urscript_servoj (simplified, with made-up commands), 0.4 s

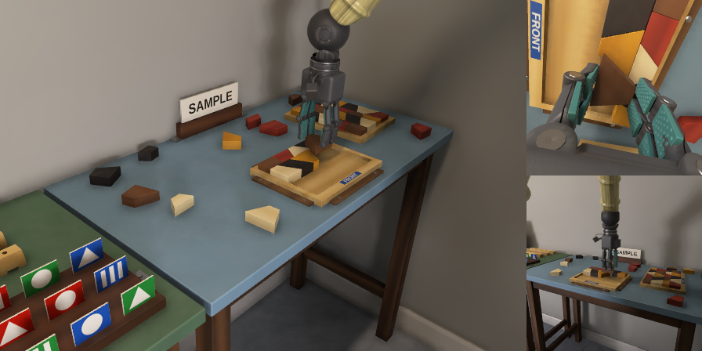R joints 155 21 -11 116 -24 -37 -66, 624 -429 71, 1 0 -100, 92 -40 1, 49. Torso joints 476. Camera 440 599 530, 25 -84 -48, -95 -31 4
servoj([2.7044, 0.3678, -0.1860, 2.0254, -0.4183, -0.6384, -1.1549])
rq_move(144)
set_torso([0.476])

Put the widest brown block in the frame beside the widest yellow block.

servoj([2.7178, 0.3760, -0.2024, 2.0456, -0.4300, -0.6326, -1.1666])
rq_move(160)
